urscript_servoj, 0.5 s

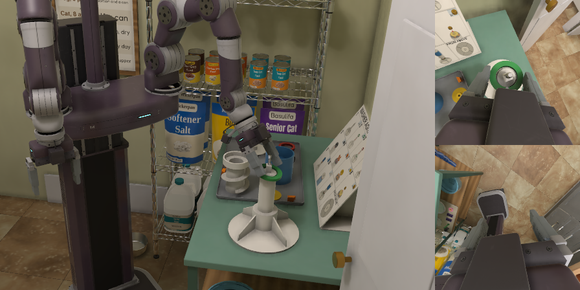R joints 16 10 22 127 0 21 -16, 320 -262 273, 0 0 -100, 0 -100 0, 94. L joints 17 20 40 112 0 -32 0, 469 309 231, 62 18 -76, 28 -96 0, 72. Torso joints 843. Base. Camera 1469 -553 968, -74 50 -46, 55 84 3
servoj([0.2739, 0.1744, 0.3912, 2.2170, 0.0013, 0.3601, -0.2751]) # right
rq_move(0) # right
servoj([0.2902, 0.3512, 0.6944, 1.9553, -0.0080, -0.5609, 0.0072]) # left
rq_move(59) # left
set_torso([0.843])
set_base([0.000, 0.000, 0.0000])

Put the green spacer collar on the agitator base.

servoj([0.2723, 0.1752, 0.3903, 2.2156, 0.0004, 0.3619, -0.2728]) # right
servoj([0.2900, 0.4789, 0.8521, 1.8780, -0.0032, -0.9379, 0.0004]) # left
rq_move(86) # left
set_base([0.000, 0.000, -0.0004])
